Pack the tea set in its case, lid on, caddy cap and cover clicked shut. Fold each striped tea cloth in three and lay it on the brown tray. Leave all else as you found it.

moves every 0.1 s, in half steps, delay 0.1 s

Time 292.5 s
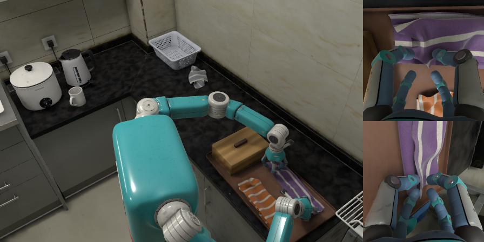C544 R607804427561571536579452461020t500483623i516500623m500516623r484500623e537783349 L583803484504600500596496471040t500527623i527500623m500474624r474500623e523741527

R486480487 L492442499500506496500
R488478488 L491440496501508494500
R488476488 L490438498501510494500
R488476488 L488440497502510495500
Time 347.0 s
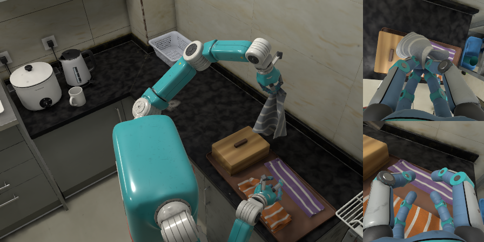C544 R570773439563529572551555434036t500475623i524500623m500525623r475500623e505808361 L574702494539591511592461497000t500506623i505500621m500494625r496500626e503681534

R485500513513504506500 L518514458498498499500
R486498511511502505500 L517516462
R487498510509500504500 L514516467
R490500509507500503500 L512514468
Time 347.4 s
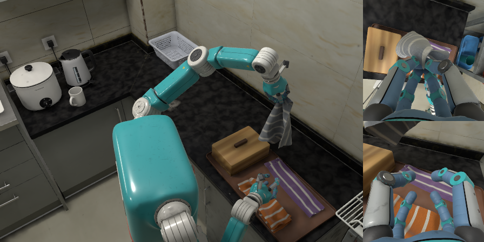C544 R567774442563525574547563438036t500475623i524500623m500525623r475500623e499811366 L578706485539591511592461498000t500506623i505500621m500494625r496500626e507683526

R492500509505502502500 L510512472
R492500508505502502500 L509510475
R493500506505500502500 L508510477498502499500
R493498506505500502500e495500498 L507508479
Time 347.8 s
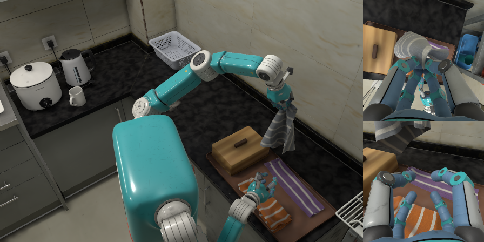C544 R566774444563522574546566441036t500475623i524500623m500525623r475500623e496812368 L581709479539591511592461498000t500506623i505500621m500494625r496500626e510684521

R494498504504500502500e496500498 L506506485
R495498502504500502500 L504504486
R497498503 L503502488
L501500492
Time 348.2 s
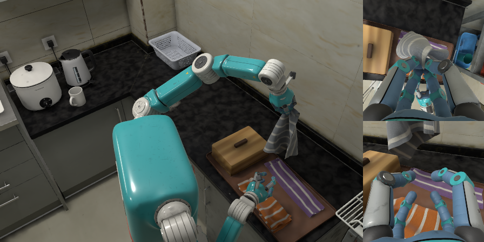C544 R565774445563521575545569443036t500475623i524500623m500525623r475500623e494813368 L582711476539591510592461498000t500506623i505500621m500494625r496500626e511686518

hold
hold
hold
hold
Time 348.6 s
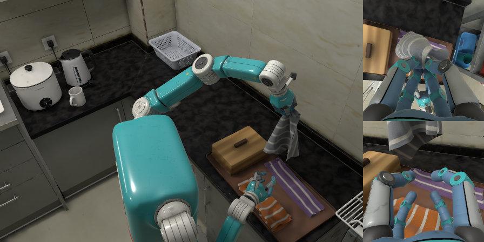C544 R565774445563521575545569443036t500475623i524500623m500525623r475500623e494813369 L583711475539591510592461498000t500506623i505500621m500494625r496500626e511686517

hold
hold
hold
hold
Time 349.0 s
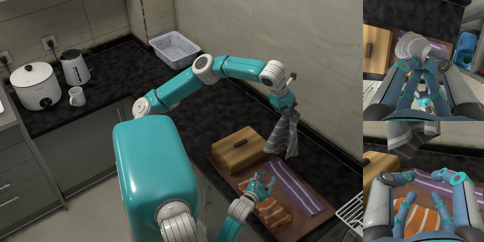C544 R565774445563521575545569443036t500475623i524500623m500525623r475500623e494813369 L583711475540591510592461498000t500506623i505500621m500494625r496500626e511686517

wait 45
R498496499
R502488501
R506480501
R510468502
R512460503
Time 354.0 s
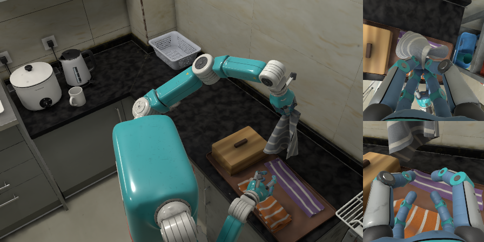C544 R566772445563521575545569443036t500475623i524500623m500525623r475500623e496812370 L583711475539591510592461498000t500506623i505500621m500494625r496500626e511686517

R514458502
R514460502
R512466503
R508474501
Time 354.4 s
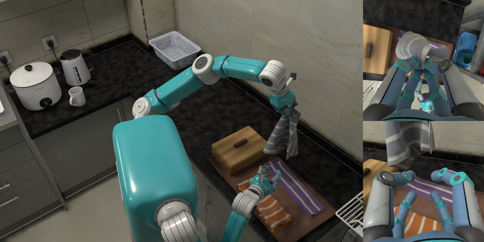C544 R569764446563521575545569443036t500475623i524500623m500525623r475500623e505810374 L583711475540591510592461498000t500506623i505500621m500494625r496500626e511686517

R504484500
hold
hold
hold
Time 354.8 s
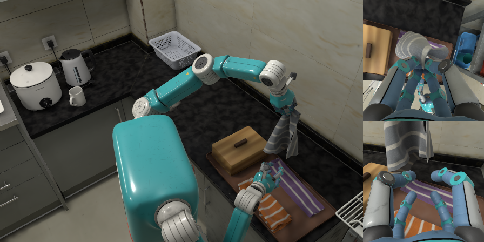C544 R570761446563521575544569443036t500475623i524500623m500525623r475500623e509809376 L583711475539591510592461498000t500506623i505500621m500494625r496500626e511686517

hold
hold
hold
hold
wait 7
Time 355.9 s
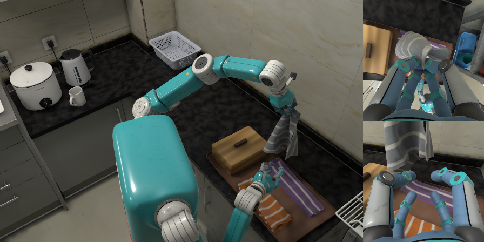C544 R570761446563521575544569443036t500475623i524500623m500525623r475500623e509809376 L583711475539591510592461498000t500506623i505500621m500494625r496500626e511686517

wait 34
R502496505t500501500i499500500m500499500
R506496511500502500500t500504499i494500498m500494498r506500498
R512496518t500501500i499500500m500499500r500500501e510494511
R517496521500502500500r500500501e513494515
